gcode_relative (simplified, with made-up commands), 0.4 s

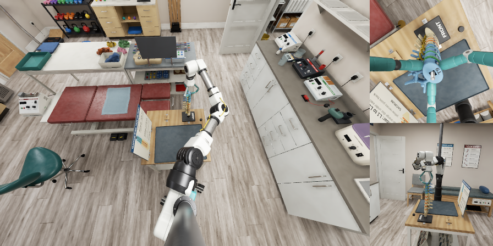R 222 -779 1173, 1 -1 -100, -80 60 -1, 27, tips 0 -19 167, 17 10 167, -17 10 167. Base. Head -69 61. Camera -6 -76 2030, 17 -44 -88, -94 -35 0

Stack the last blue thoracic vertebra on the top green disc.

G91 G1 X0.0 Y0.0 Z0.0 A0.0 B0.0 C0.0 S23.4
M100 (thumb) 0.0 -4.6 1.6
M100 (index) 5.6 3.4 2.6
M100 (middle) -5.7 3.2 2.6
